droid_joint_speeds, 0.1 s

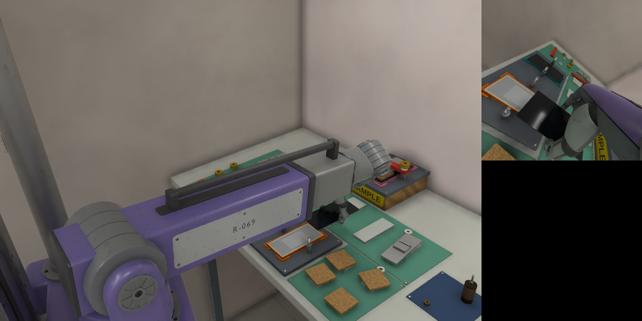R joints -16 84 98 37 -81 -89, 571 265 87, 1 0 -100, -18 98 -1, 37, tips 15 6 122, 15 81 123, 7 35 83, -9 30 75, -18 32 67. Torso joints 703. Base. Camera 96 -514 766, 26 83 -50, 94 -34 -7

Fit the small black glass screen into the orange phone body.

[-0.20, -0.18, -0.169, 0.03, 0.19, -0.14, 0.64, 0.000, 0.000, 0.000, 0.000, 0.000, 0.000, 0.000, 0.000, 0.000, 0.000, 0.000, 0.000, 0.000, 0.000, 0.000, 0.000, 0.000, 0.000, 0.00]
